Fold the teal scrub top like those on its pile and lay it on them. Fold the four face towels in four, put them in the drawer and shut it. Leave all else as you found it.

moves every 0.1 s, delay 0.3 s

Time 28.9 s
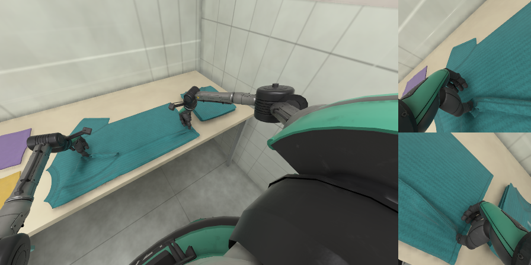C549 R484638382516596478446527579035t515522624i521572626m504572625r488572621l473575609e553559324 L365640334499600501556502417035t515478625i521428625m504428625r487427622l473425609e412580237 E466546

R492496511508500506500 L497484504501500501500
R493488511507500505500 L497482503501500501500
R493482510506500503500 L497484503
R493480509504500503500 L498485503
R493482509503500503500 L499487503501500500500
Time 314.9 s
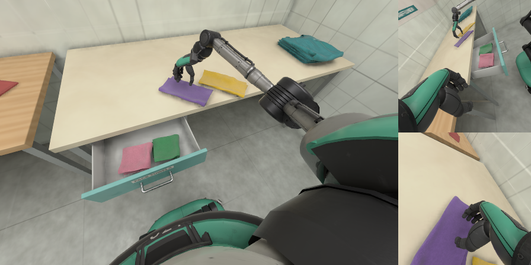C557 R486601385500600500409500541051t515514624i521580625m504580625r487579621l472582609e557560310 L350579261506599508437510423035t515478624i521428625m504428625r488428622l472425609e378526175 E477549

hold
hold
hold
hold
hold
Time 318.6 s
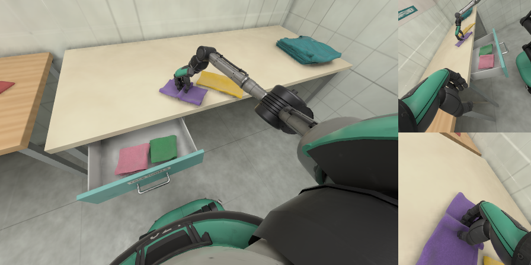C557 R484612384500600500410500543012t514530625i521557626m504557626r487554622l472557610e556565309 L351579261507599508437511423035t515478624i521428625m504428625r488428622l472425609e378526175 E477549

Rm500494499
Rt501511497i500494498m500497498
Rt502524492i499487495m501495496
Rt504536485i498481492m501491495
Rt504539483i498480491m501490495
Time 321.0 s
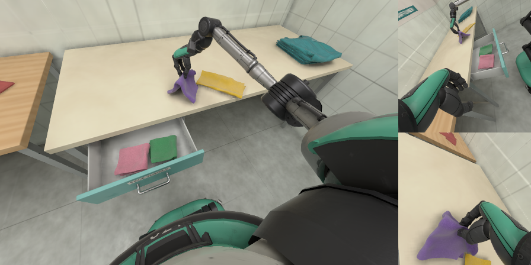C557 R484586383498600501409497541005t515532625i521552626m504552626r487547622l472549610e558557311 L351579261507599508437510423035t515478624i521428625m504428625r488428622l472425609e378526175 E477549

R492479477501487505500
R489489475501487504500m501487493
R488496473500488503500t504540481
R486498471500488503500
R484498469500488502500m503488494
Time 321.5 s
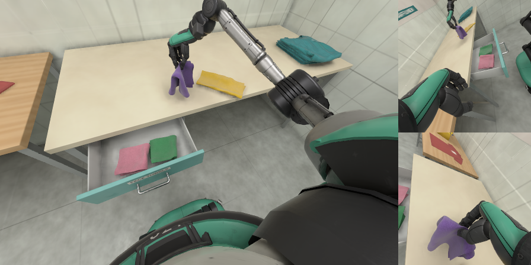C557 R479575373489599503403489521004t516532625i521551626m503551626r487547622l472549610e562556311 L351579261507599508437510423035t515478624i521428625m504428625r488428622l472425609e378526175 E477549

R482499467500489502500t503541481
R481499465500489502500
R480499464499489502500t503540481
R480499465499489502500
R480500466499489502500
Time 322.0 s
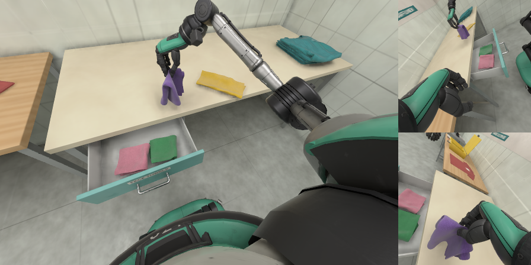C557 R470575355485599501401485500003t517533625i521553626m503550626r487547622l472549610e562560310 L351579261507599508437510423035t515478624i521428625m504428625r488428622l472425609e378526175 E477549

R481500467499490502500
R481500468499491502500e494504499
R483502469499491503500
R484504471499491503500
R484506472499492502500
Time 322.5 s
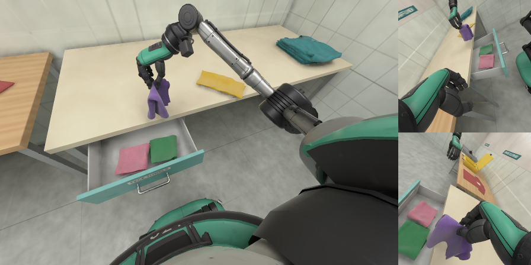C557 R460575338482598497403482484003t519533625i521553626m503550626r487547622l472549610e558564309 L351579261507599508437510423035t515478624i521428625m504428625r488428622l472425609e379526175 E477549

R484507473499492502500
R484508475499493503500
R485509476499494503500
R487509477499494503500
R488509478499494503500
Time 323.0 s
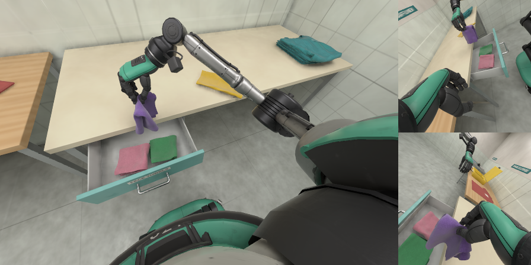C557 R451578323479597493407477470003t519534625i521553626m503550626r487547622l472549610e553568307 L351579261507599508437510423035t515478624i521428625m504428625r488428622l472425609e379526175 E477549

R488508480499495502500
R489508481499495502500
R491506486
R496503493500499501500t500539481
hold
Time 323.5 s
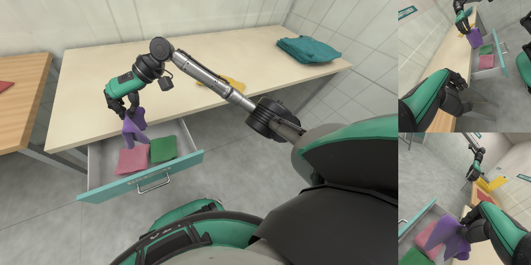C557 R444583312475596489412473461003t520534625i521554627m503549626r487547622l472549610e549572304 L351579261507599508437510423035t515478624i521428625m504428625r488428622l472425609e379526175 E477549

R501500500
hold
hold
hold
hold
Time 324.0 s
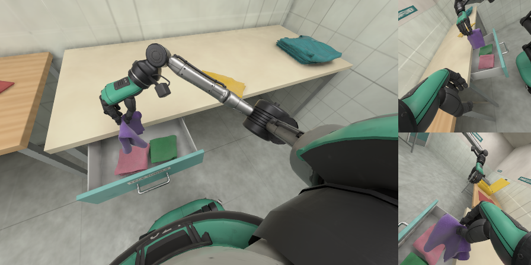C557 R443584310475596489413472460003t520534625i521554627m503549626r487547622l472549610e549573304 L351579261507599508437510423035t515478624i521428625m504428625r488428622l472425609e378526175 E477549

hold
hold
hold
hold
hold
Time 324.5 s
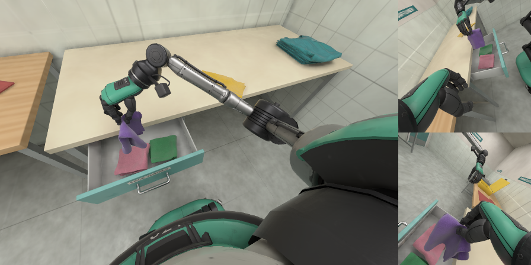C557 R443584310475596489413472460003t520534625i521554627m503549626r487547622l472549610e549573304 L351579261507599508437510423035t515478624i521428625m504428625r488428622l472425609e378526175 E477549

hold
hold
hold
hold
hold
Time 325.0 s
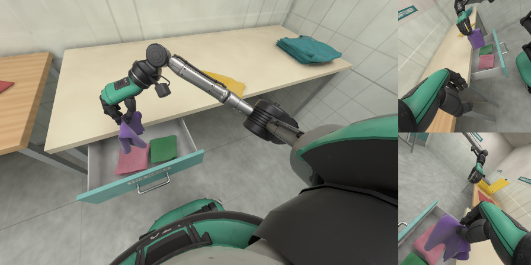C557 R443584310475596489413472460003t520534625i521554627m503549626r487547622l472549610e549573304 L351579261507599508437510423035t515478624i521428625m504428625r488428622l472425609e379526175 E477549

R496505496499499502500
R492511493498499505500
R490514491497499506500
R490514491496499507500
R490515492496499508500
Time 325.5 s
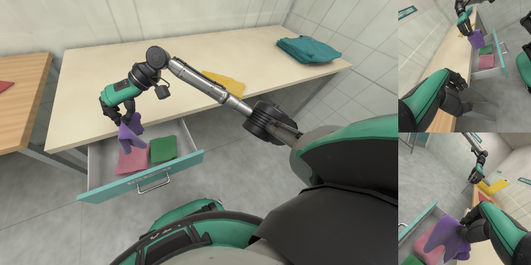C557 R440587308471595486414468460003t520534625i521554627m503550626r487547622l472549610e548575302 L351579261507599508437510423035t515478624i521428625m504428625r488428622l472425609e379526175 E477549

R491516493497500508500m502488493
R490517493497500508500
R489518494496500509500
R487519494495500510500
R487520494495500511500
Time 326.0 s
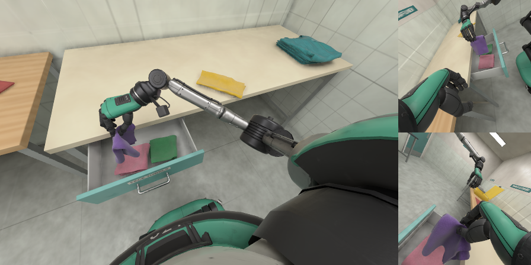C557 R434596304458588480421453461003t522535625i521555627m508550627r487547622l472549610e547583296 L351579261507599508437510423035t515478624i521428625m504428625r488428622l472425609e378526175 E477549

R489521495495500510500i497473488
R492522496495500509500
R497523498496500508500
R501523500497501507500
R503519501
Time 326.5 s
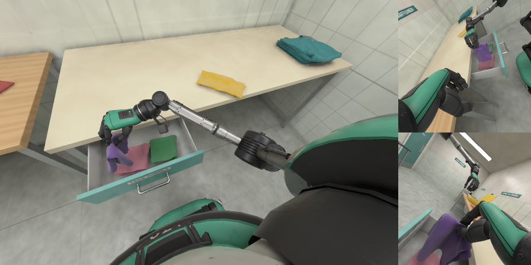C557 R428607301443577472431436466003t522535625i522555627m508551627r487547622l472549610e543590287 L351579261507599508437510423035t515478624i521428625m504428625r488428622l472425609e379526175 E477549

R506514503
R513508505
R521504509501500498500e517498505
R526502511502500496500
R527501511502500495500
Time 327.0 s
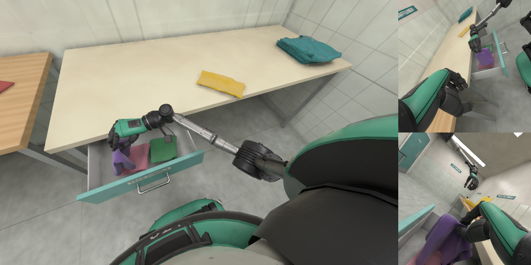C557 R431615302439574471433433468003t522535625i522555627m508551627r487547622l472549610e544594282 L351579261507599508437510423035t515478624i521428625m504428625r488428622l472425609e379526175 E477549

R525503510502499495500
R523503510503499494500
R521504510503500494500
R521505509503500493500
R520506509503500493500
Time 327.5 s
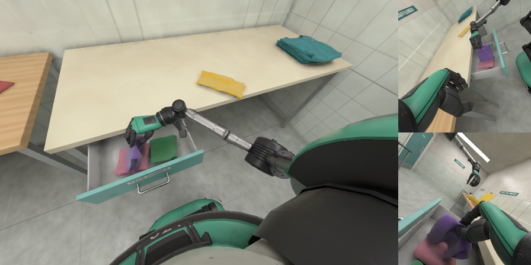C557 R445617308447581474428441465003t522535625i522555627m508551627r487547622l472549610e554591285 L351579261507599508437510423035t515478624i521428625m504428625r488428622l472425609e379526175 E477549

R519507509504500493500
R519509508504500493500
R518510507503499493500
R516510506503499493500
R515511506503500493500
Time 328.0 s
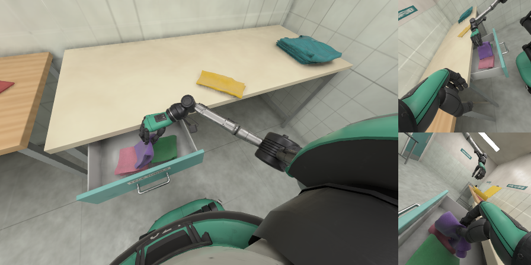C557 R456621313458588480421453462003t522535625i522554627m508550627r487547622l472549610e562589288 L351579261507599508437510423035t515478624i521428625m504428625r488428622l472425609e378526175 E477549

R514512506503500493500
R513512505504500493500
R512511505504500493500
R511511504503500493500
R510511504503500493500
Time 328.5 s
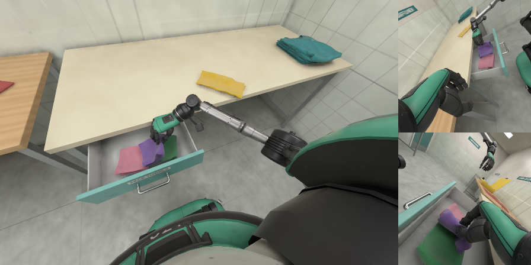C557 R464627317470594485415466459003t522534625i522554627m508550626r487547622l472549610e565586289 L351579261507599508437510423035t515478624i521428625m504428625r488428622l472425609e379526175 E477549

R509510505504500493500
R509508504504500493500m497488494
R508507503503500494500
R505504502
hold
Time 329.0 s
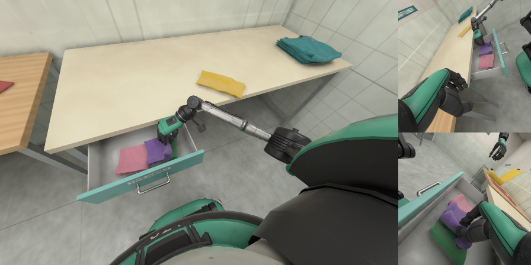C557 R471634319483598492412481457003t521534626i522553626m505549626r487547622l472549610e567585290 L351579261507599508437510423035t515478624i521428625m504428625r488428622l472425609e379526175 E477549

hold
R500500500
hold
Rr501507500l499506500
hold
Rr501507500l499506500
Rr501507500l499509501
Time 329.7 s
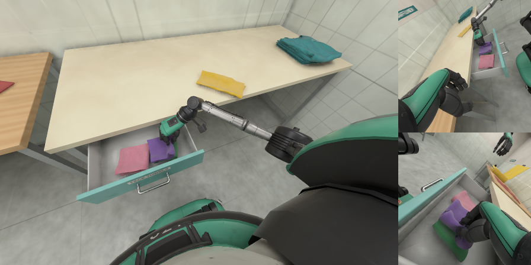C557 R472634320484598492411483457002t521534626i522553626m503547625r488551622l472552610e567584291 L351579261507599508437510423035t515478624i521428625m504428625r488428622l472425609e379526175 E477549

Rr501507499l499510501
Rr500507499l499510501
Rr500508500l500510500
Rr499509501l501510499
Rr499510501l502510499
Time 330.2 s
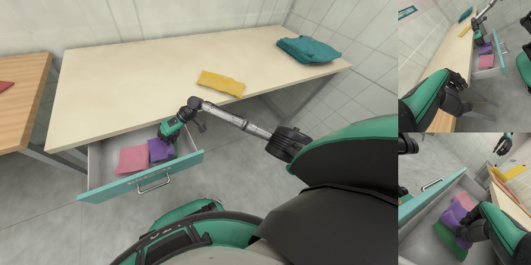C557 R472634320484598492411483457002t521534626i522553626m503547625r489562621l471566611e567584291 L351579261507599508437510423035t515478624i521428625m504428625r488428622l472425609e379526175 E477549

Rr499510500l501509499
Rr500509500
Rr500505500
hold
R500497499
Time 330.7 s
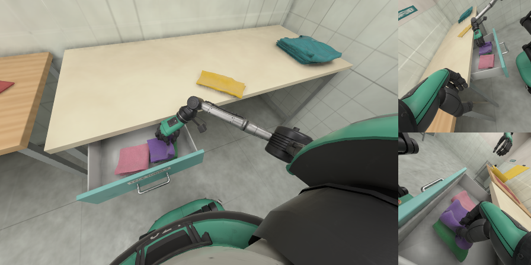C557 R472634320484598492411483457002t521533626i522553626m503547625r488577622l472580609e567584291 L351579261507599508437510423035t515478624i521428625m504428625r488428622l472425609e378526175 E477549

R498491499e502496504
R496484498499500501500t499540480e502495504
R494480498499500503500e501496503
R493478497498500503500
R492477496498500504500
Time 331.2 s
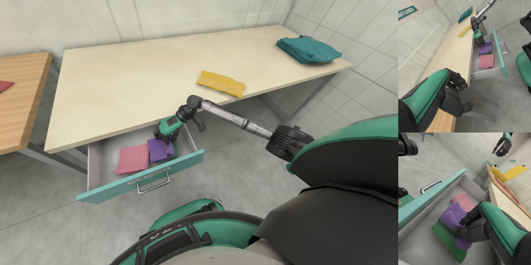C557 R471631319484598492411482457002t521533626i522553626m504547625r488578622l472580609e568583292 L351579261507599508437510423035t515478624i521428625m504428625r488428622l472425609e379526175 E477549

R490475495498500505500
R488474496497499505500
R486473496497497506500
R484473496497496506500
R482475495496496507500
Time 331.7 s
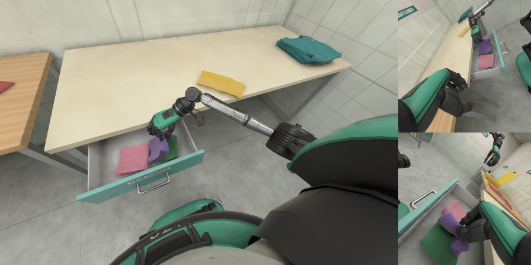C557 R464617317475596487414472457002t521534626i522553626m503547625r488578622l472580609e567582293 L351579261507599508437510423035t515478624i521428625m504428625r488428622l472425609e378526175 E477549

R480479494496497507500
R478485493496497506500
R477489492497497506500
R476492492497497506500
R475494491497498505500
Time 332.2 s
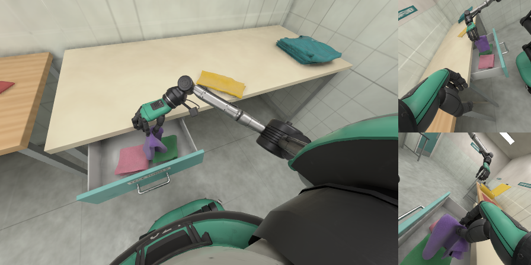C557 R455606314466592480420460454002t522534625i522553627m503547626r488578622l472580609e559583295 L351579261507599508437510423035t515478624i521428625m504428625r488428622l472425609e378526175 E477549

R476495491497498504500
R477496491498499504500
R478497492498499504500
R481498493498499503500
R485499494499500502500
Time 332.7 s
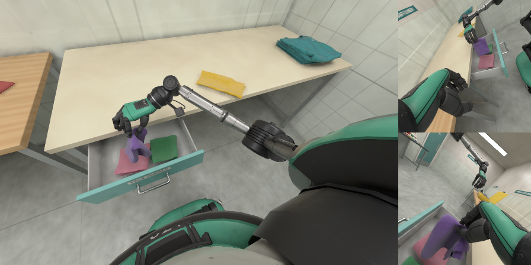C557 R440603309458587473427451453001t522534625i522554627m503547626r488578622l472580609e548584295 L351579261507599508437510423035t515478624i521428625m504428625r488428622l472425609e379526175 E477549

hold
R499500499500500501500
hold
R500499500
hold
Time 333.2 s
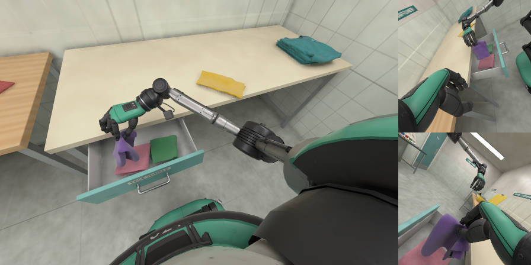C557 R435603307456585472428448454001t522535625i522554627m503547626r488578622l472580609e542584294 L351579261507599508437510423035t515478624i521428625m504428625r488428622l472425609e378526175 E477549

hold
hold
hold
hold
hold
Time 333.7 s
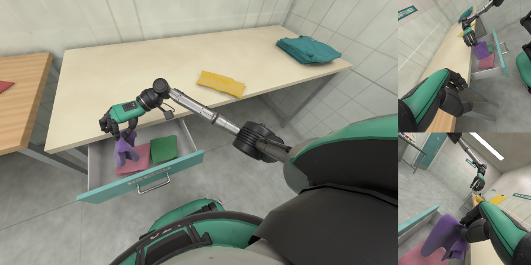C557 R435602307456585472428448454001t522535625i522554627m503547626r488578622l472580609e542584294 L351579261507599508437510423035t515478624i521428625m504428625r488428622l472425609e379526175 E477549

hold
hold
hold
hold
hold
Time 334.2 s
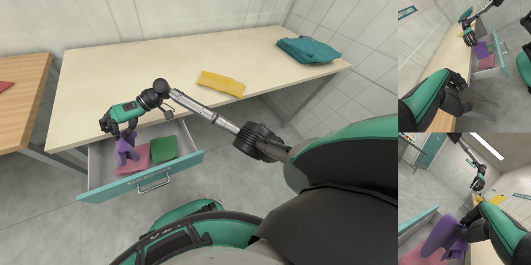C557 R435602307456585472428448454001t522535625i522554627m503547626r488578622l472580609e542584294 L351579261507599508437510423035t515478624i521428625m504428625r488428622l472425609e379526175 E477549

hold
hold
hold
hold
hold
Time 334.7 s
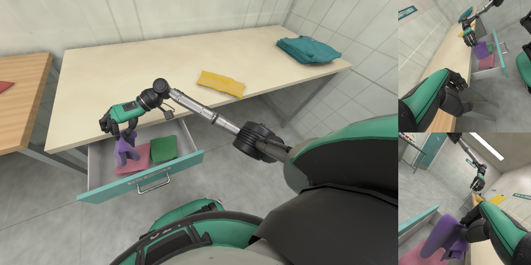C557 R435602307456585472428448454001t522535625i522554627m503547626r488578622l472580609e542584294 L351579261507599508437510423035t515478624i521428625m504428625r488428622l472425609e378526175 E477549

hold
R498500498502500497500
R495501497504501494500
R492501496505501492500
R491500496505501491500e493489510
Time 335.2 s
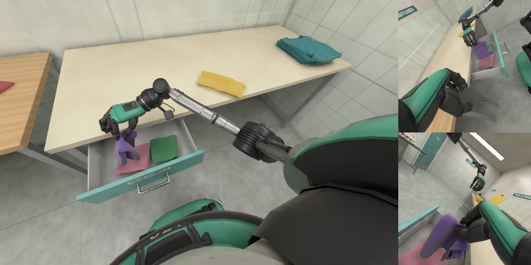C557 R434602306458586473427450453001t522535625i522554627m503547626r488578622l472580609e542584294 L351579261507599508437510423035t515478624i521428625m504428625r488428622l472425609e378526175 E477549

R491501495506501490500
R491501495507501490500
R490501494507501489500
R490502493507502488500
R489502493508502488500
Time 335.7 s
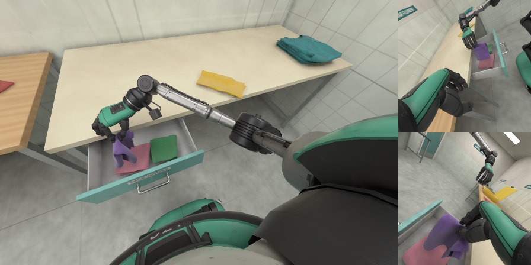C557 R430603304473595483419468450001t522534625i522554627m504547625r488578622l472580609e537578298 L351579261507599508437510423035t515478624i521428625m504428625r488428622l472425609e379526175 E477549

R489501494508501488500
R490501494507501489500
R490502494507501489500
R491501495507501490500
R492501495506501490500
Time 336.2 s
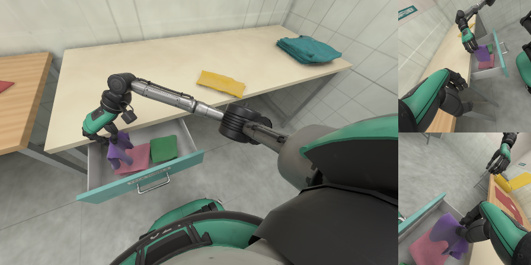C557 R425605301497600497413496450001t522533626i522553626m504546625r488578622l472580609e527571301 L351579261507599508437510423035t515478624i521428625m504428625r488428622l472425609e379526175 E477549

R492502495505501491500
R493501496505501493500
hold
R499499499501500499500
hold
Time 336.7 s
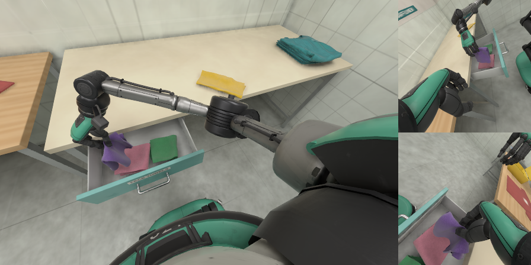C557 R421606300512599506413514452001t522533626i522552626m504546625r488578622l472580609e516565300 L351579261507599508437510423035t515478624i521428625m504428625r488428622l472425609e379526175 E477549

hold
hold
hold
hold
hold
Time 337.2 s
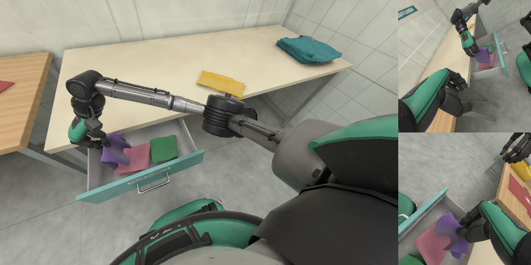C557 R421606299513599507413515452001t522533626i522552626m504546625r488578622l472580609e516565300 L351579261507599508437510423035t515478624i521428625m504428625r488428622l472425609e379526175 E477549

hold
hold
hold
hold
hold
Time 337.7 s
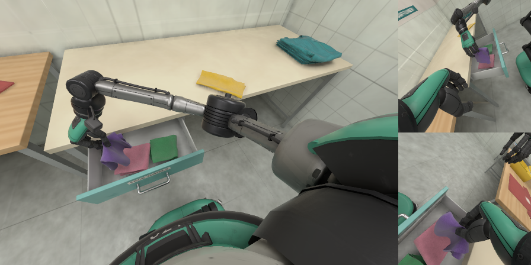C557 R421606299513599507413515452001t522533626i522552626m504546625r488578622l472580609e516565300 L351579261507599508437510423035t515478624i521428625m504428625r488428622l472425609e379526175 E477549

hold
hold
hold
R509499503500500499500
R517499506
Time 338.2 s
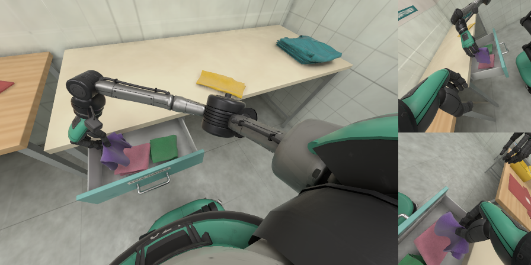C557 R421606299513599507413515452001t522533626i522552626m504546625r488578622l472580609e516565300 L351579261507599508437510423035t515478624i521428625m504428625r488428622l472425609e379526175 E477549

R521499508501499499500
R522499508
R522498509500499498500
R522499509500499498500
R523499509501499498500
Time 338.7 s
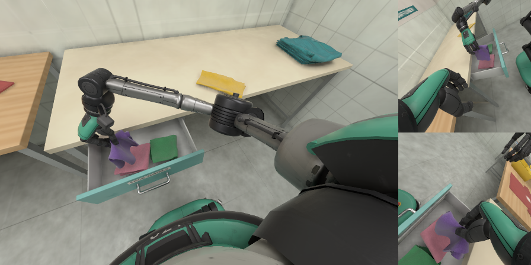C557 R430606303514599508414516452001t522533626i522552626m504546625r488578622l472580609e523566303 L351579261507599508437510423035t515478624i521428625m504428625r488428622l472425609e378526175 E477549

R524499509501499498500
R525499510e521498506
R526500510501499498500e522498506
R528501512501498498500e522499505
R530502513501498497500e524500504
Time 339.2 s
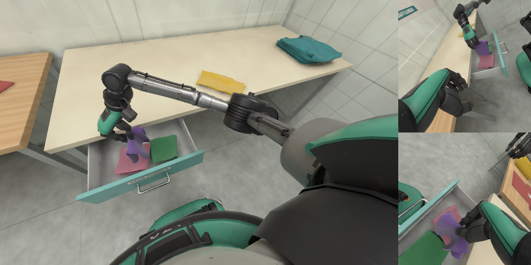C557 R442605308516598510415518450001t522533626i522552626m504545625r488578622l472580609e534567306 L351579261507599508437511423035t515478624i521428625m504428625r488428622l472425609e379526175 E477549

R531503514501498497500e524499503
R530505512501498497500
R522506509501498497500
R512508505502499497500
R503511501502500496500
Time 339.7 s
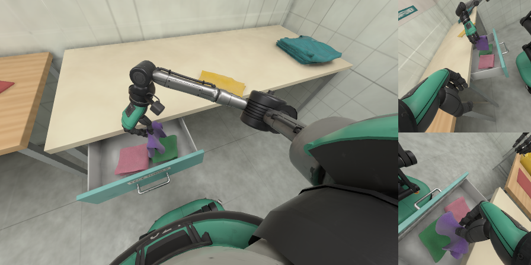C557 R458607314519597512418523448001t522533626i522552626m504545624r488578622l472580609e547567308 L351579261507599508437511423035t515478624i521428625m504428625r488428622l472425609e378526175 E477549

R499514499502500496500
R497512498502500497500
R495509498502500498500
R488505495501500498500
R481503491501500498500
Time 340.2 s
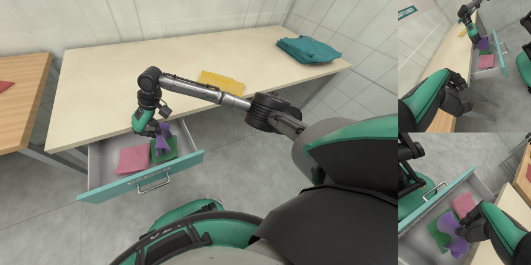C557 R461613315525596516420529448001t522533626i521552626m504545624r488578622l472580609e547568307 L351579261507599508437510423035t515478624i521428625m504428625r488428622l472425609e379526175 E477549

R476502489
R474502489501500499500
R475502489
R477503490
R478505490500500501500
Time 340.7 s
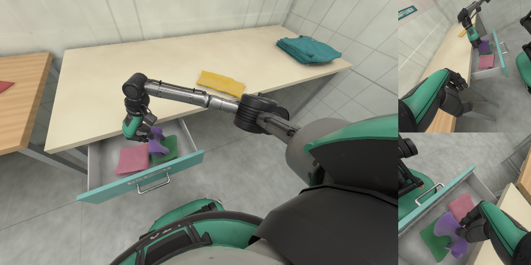C557 R451615311527595517421532449000t522533626i521552626m504545624r488578622l472580609e536568306 L351579261507599508437510423035t515478624i521428625m504428625r488428622l472425609e379526175 E477549

R479506490500500502500
R480507491499500502500
R481508492499500502500
R482509492499500503500
R483510492498500504500
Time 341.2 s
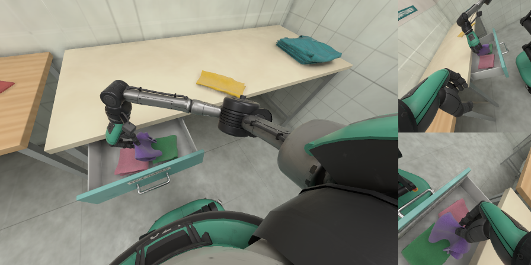C557 R438618306526595516420531448000t522533626i521552626m504545624r488578622l472580609e525569302 L351579261507599508437510423035t515478624i521428625m504428625r488428622l472425609e379526175 E477549

R484510493498500504500
R485511493498500504500
R486511493498499504500e491501495
R487511494498500503500e492497497
R488510495498500504500e493496499
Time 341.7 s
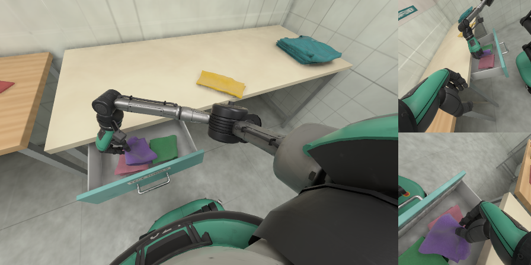C557 R428625302520597512418523447000t522533626i522552626m504545624r488578622l472580609e519571298 L351579261507599508437510423035t515478624i521428625m504428625r488428622l472425609e379526175 E477549

R489510495498500504500e495496500
R489510496498500504500e495496500
R490510496497500504500e495496499
R491510496497500504500e496496498
R492509496498500504500e496498498
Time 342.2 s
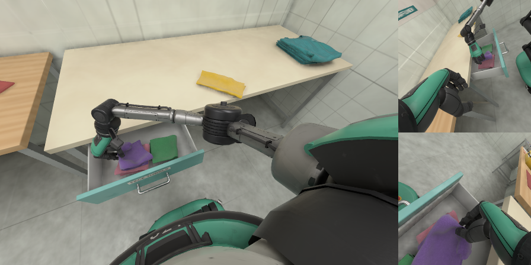C557 R422630299514599509417516446000t522533626i522552626m504545625r488578622l472580609e515568297 L351579261507599508437510423035t515478624i521428625m504428625r488428622l472425609e378526175 E477549

R496506498e498499499
R499502500
hold
R500499500499500501500
hold
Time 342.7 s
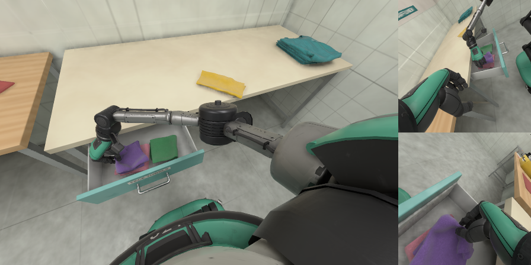C557 R419634298509599506417511446000t522533626i522552626m504546625r488578622l472580609e513567296 L351579261507599508437510423035t515478624i521428625m504428625r488428622l472425609e379526175 E477549

hold
Rt494516495i499489495m500508500r499486501l499486501
Rt491502498i499507497m501517500l501483500
Rt490495498i499516497m502523500r500491499l501492499
Rt490488497i498519495m502525498r501504499l501505499
